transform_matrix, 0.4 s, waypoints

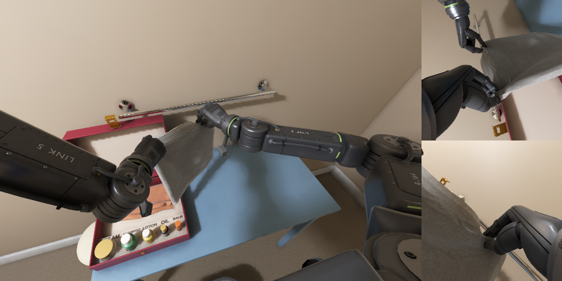R 568 -117 358, 64 33 -69, 60 36 72, 3, tips 9 27 104, 20 41 105, 6 44 108, -9 36 47, -18 35 43. L 476 57 360, 75 37 -54, -50 86 -12, 0, tips 14 -31 104, 20 -45 105, 5 -44 104, -8 -36 47, -18 -35 43. Base. Camera 131 -26 719, 67 -20 -72, -28 -96 0
right matrix: -0.489 0.596 0.636 0.568 0.872 0.358 0.335 -0.117 -0.029 0.718 -0.695 0.358; gripper: 0.003; thumb: 0.009 0.027 0.104; index: 0.020 0.041 0.105; middle: 0.006 0.044 0.108; ring: -0.009 0.036 0.047; little: -0.018 0.035 0.043
left matrix: -0.420 -0.504 0.755 0.476 -0.366 0.855 0.367 0.057 -0.831 -0.122 -0.543 0.360; gripper: 0.000; thumb: 0.014 -0.031 0.104; index: 0.020 -0.045 0.105; middle: 0.005 -0.044 0.104; ring: -0.008 -0.036 0.047; little: -0.018 -0.035 0.043
base: 0.000 0.000 0.000

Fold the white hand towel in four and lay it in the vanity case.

right matrix: -0.315 0.651 0.690 0.561 0.946 0.273 0.173 -0.045 -0.076 0.708 -0.702 0.356; gripper: 0.000; thumb: 0.015 0.054 0.094; index: 0.016 0.027 0.099; middle: 0.004 0.028 0.098; ring: -0.009 0.035 0.047; little: -0.018 0.034 0.043
left matrix: -0.287 -0.333 0.898 0.507 -0.285 0.925 0.251 0.132 -0.915 -0.183 -0.360 0.358; thumb: 0.015 -0.048 0.098; index: 0.018 -0.036 0.101; middle: 0.005 -0.037 0.101; ring: -0.008 -0.035 0.047
